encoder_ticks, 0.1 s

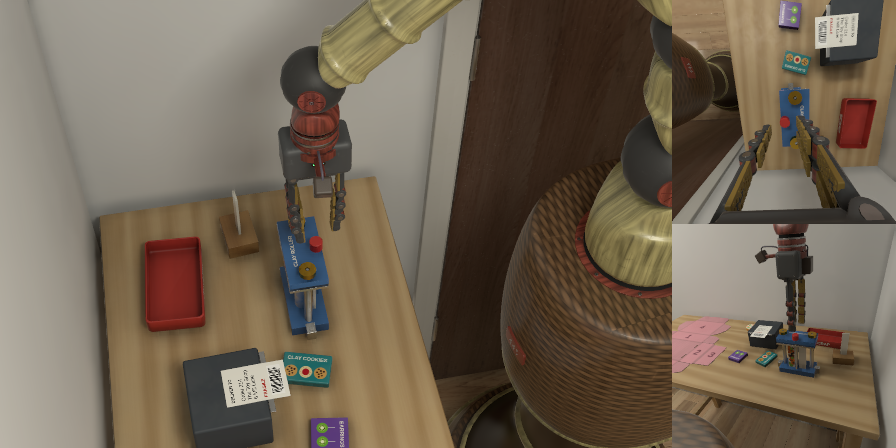R joints 22 5 23 110 0 42 77, 468 -173 200, 0 0 -100, 99 -15 0, 40. Torso joints 249. Camera 749 713 1359, -21 -59 -78, -95 32 0
2294,2111,2304,3304,2047,2522,2922,40,249

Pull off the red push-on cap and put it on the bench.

2294,2111,2307,3306,2046,2516,2921,40,249
